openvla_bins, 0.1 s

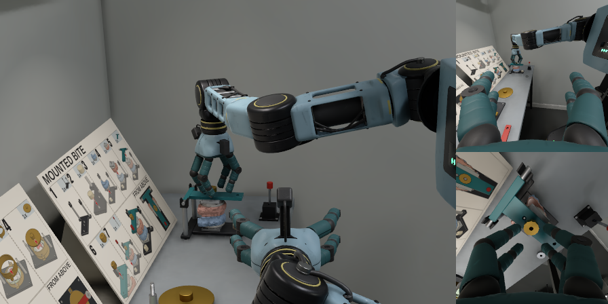R -28 81 1609, 3 95 30, 84 -19 52, 32, tips 19 -24 131, 19 25 131, -19 23 131, -19 -23 131. L 76 103 929, 7 -23 97, 100 -1 -7, 112, tips 19 66 131, 19 -66 131, -19 -66 131, -19 66 131. Base. Camera 679, -3 -95 -30

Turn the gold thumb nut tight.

130 127 131 126 86 115 71 128 128 128 128 128 128 128 128 128 128 128 128 128 128 128 128 128 128 255 128 128 128 128 128 128 128 128 128 128 128 128 128 128 128
